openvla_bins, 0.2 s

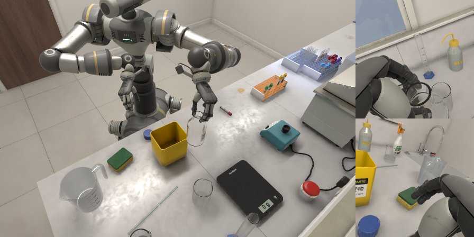R -197 -63 1023, 30 86 42, -31 50 -80, 64, tips 12 1 104, 20 78 106, 6 78 105, -9 34 56, -18 33 50. L 71 -9 777, -28 86 42, -62 -50 61, 29, tips 13 -18 104, 20 -60 106, 7 -60 105, -8 -35 47, -18 -35 42. Camera 857, 2 -68 -74

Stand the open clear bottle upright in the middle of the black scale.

128 128 128 128 128 128 205 128 128 128 128 128 128 128 128 128 128 128 128 128 128 128 158 146 123 130 122 121 46 128 128 128 128 128 128 128 128 128 128 128 128 128 128 128
